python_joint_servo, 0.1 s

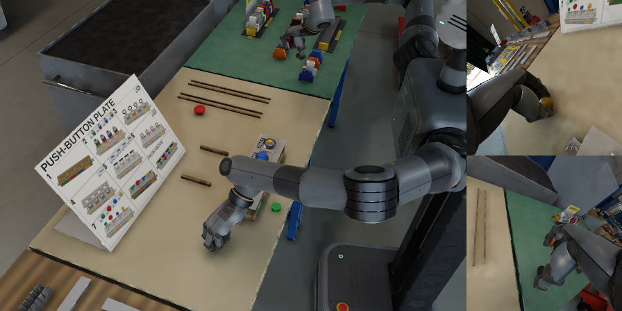R joints 116 121 -110 123 -113 83 -101, 440 -431 153, 1 -1 -100, 57 -82 1, 29, tips 17 15 108, 27 77 109, 6 44 75, -13 40 66. L joints 101 70 -114 96 -113 67 -75, 592 301 18, 2 2 -100, -64 -77 -3, 22, tips 17 -26 124, 25 -65 125, 6 -65 125, -13 -40 66. Torso joints 617. Base. Camera 455 949 991, 10 -70 -71, -99 -14 0
right.servo_j([2.020, 2.116, -1.918, 2.150, -1.969, 1.447, -1.768])
right.gripper.move(0.029)
right.move_thumb(0.017, 0.015, 0.108)
right.move_index(0.027, 0.077, 0.109)
right.move_middle(0.006, 0.044, 0.075)
right.move_ring(-0.013, 0.040, 0.066)
left.servo_j([1.759, 1.223, -1.987, 1.683, -1.973, 1.177, -1.313])
left.gripper.move(0.022)
left.move_thumb(0.017, -0.026, 0.124)
left.move_index(0.025, -0.065, 0.125)
left.move_middle(0.006, -0.065, 0.125)
left.move_ring(-0.013, -0.040, 0.066)
torso.move(0.617)
base.move(0.000, 0.000, 0.000)

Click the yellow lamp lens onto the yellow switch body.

right.gripper.move(0.028)
right.move_thumb(0.016, 0.016, 0.107)
right.move_index(0.026, 0.078, 0.109)
right.move_middle(0.006, 0.043, 0.075)
left.servo_j([1.759, 1.223, -1.988, 1.684, -1.974, 1.177, -1.311])
left.gripper.move(0.003)
left.move_thumb(0.021, -0.060, 0.110)
left.move_index(0.024, -0.048, 0.118)
left.move_middle(0.006, -0.050, 0.117)
left.move_ring(-0.013, -0.040, 0.063)
